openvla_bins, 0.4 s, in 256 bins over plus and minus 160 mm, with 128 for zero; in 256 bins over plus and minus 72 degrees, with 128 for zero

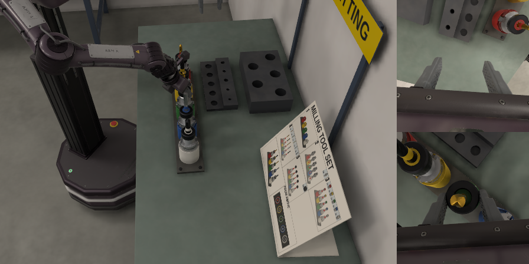R -55 -156 1436, 32 29 90, 75 51 -42, 49. L 47 -490 1504, 1 63 77, -94 26 -20, 65. Base. Camera 1174, -1 -63 -78

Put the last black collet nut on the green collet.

128 126 127 128 152 157 89 128 128 128 128 128 128 151 128 128 128
